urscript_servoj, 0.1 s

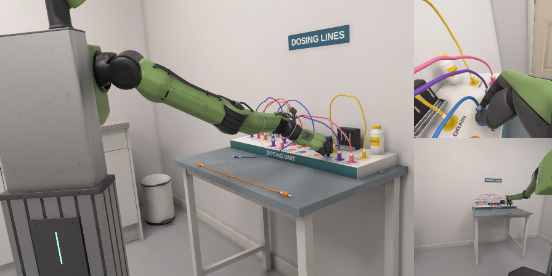R joints 13 57 49 -61 145, 373 -807 872, 48 -55 -68, -78 -63 -4, 0, tips 15 37 124, 16 59 125, 7 45 63, -10 43 56. Torso joints 696. Base. Camera -946 -473 1220, 98 9 -19, 7 -99 -9
servoj([0.2221, 0.9906, 0.8598, -1.0680, 2.5316])
rq_move(255)
set_thumb([0.015, 0.037, 0.124])
set_index([0.016, 0.059, 0.125])
set_middle([0.007, 0.045, 0.063])
set_ring([-0.010, 0.043, 0.056])
set_torso([0.696])
set_base([0.000, 0.000, 0.0000])

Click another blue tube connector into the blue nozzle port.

servoj([0.2367, 0.9795, 0.8334, -1.0522, 2.5175])
rq_move(254)
set_thumb([0.019, 0.065, 0.111])
set_index([0.021, 0.031, 0.112])
set_ring([-0.010, 0.043, 0.057])
set_base([0.000, 0.000, -0.0001])
